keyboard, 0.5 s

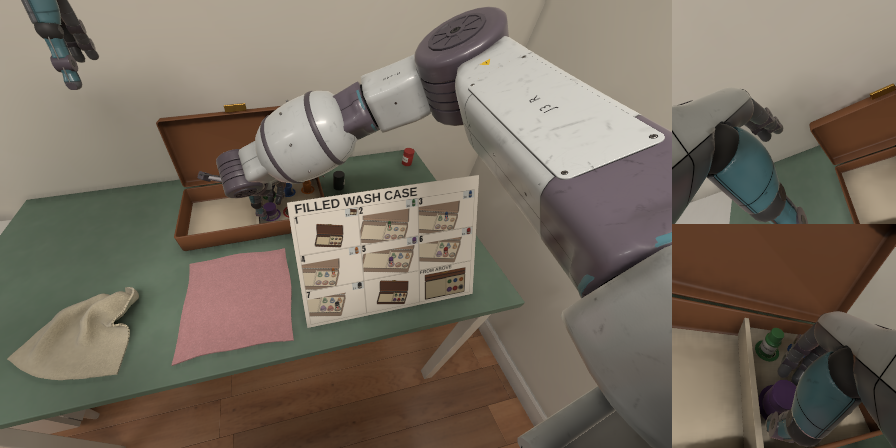R -201 587 602, -6 100 4, 30 -2 96, 48, tips 20 23 153, 30 92 155, 5 92 154. L -447 176 535, 0 100 0, 39 0 -92, 119, tips 22 14 152, 30 -130 154, 6 -130 154. Base. Head -23 48. Camera 653, 0 74 67, 100 0 0

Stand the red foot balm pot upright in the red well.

R> d1 r43 w1 z7 thumb 0 -2 0 index 0 3 0 middle 0 3 0
